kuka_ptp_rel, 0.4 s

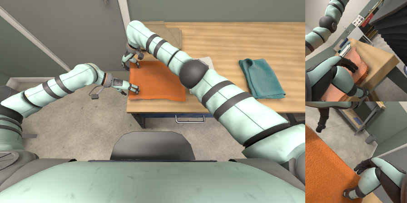R joints 82 -1 -43 39 91 -90 -19, 557 116 809, 0 -24 -97, 0 97 -24, 53, tips 13 6 105, 18 72 106, 3 72 105. L joints 39 61 -44 118 112 -57 -32, 391 114 810, 0 -25 -97, -1 97 -25, 54, tips 13 -6 105, 18 -73 106, 3 -73 105. Torso joints 192. Base. Head 0 57. Camera 156 2 1285, 37 0 -93, 0 -100 0

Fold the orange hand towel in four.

R: PTP_REL {A1 0.32, A2 -0.32, A3 0.12, A4 -0.72, A5 -0.04, A6 0.17, A7 -0.32}
R: GRIP(49.1)
R: SET_thumb({thumb_x -0.4, thumb_y 2.7, thumb_z 0.0})
R: SET_index({index_x 0.0, index_y -2.2, index_z 0.0})
R: SET_middle({middle_x 0.0, middle_y -2.3, middle_z 0.0})
L: PTP_REL {A1 -0.06, A2 0.19, A3 0.13, A4 0.04, A5 0.26, A6 -0.05, A7 -0.14}
L: GRIP(50.3)
L: SET_thumb({thumb_x 0.0, thumb_y -2.9, thumb_z 0.0})
L: SET_index({index_x 0.0, index_y 1.2, index_z 0.0})
L: SET_middle({middle_x -0.1, middle_y 1.8, middle_z -0.1})
